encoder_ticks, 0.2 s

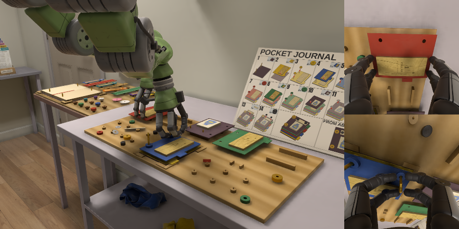R joints -39 9 31 47 132 110 161, 468 42 834, 8 -21 -97, 93 38 0, 15, tips 18 -16 130, 18 14 131, -18 12 129, -18 -11 129. L joints 9 28 3 58 35 -108 -153, 580 273 838, 0 0 -100, 100 1 0, 120, tips 18 68 147, 18 -68 147, -18 -68 147, -18 68 147. Torso joints 818. Base. Camera -100 -529 1183, 66 68 -33, 71 -70 -2
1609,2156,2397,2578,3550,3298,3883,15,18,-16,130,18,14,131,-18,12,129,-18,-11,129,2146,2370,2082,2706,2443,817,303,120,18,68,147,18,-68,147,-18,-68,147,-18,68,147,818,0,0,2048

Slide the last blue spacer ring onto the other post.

1609,2154,2400,2580,3548,3301,3881,0,18,-14,129,18,12,130,-18,12,129,-18,-11,129,2146,2371,2082,2706,2443,818,303,115,18,64,147,18,-65,147,-18,-64,147,-18,64,147,818,0,0,2048
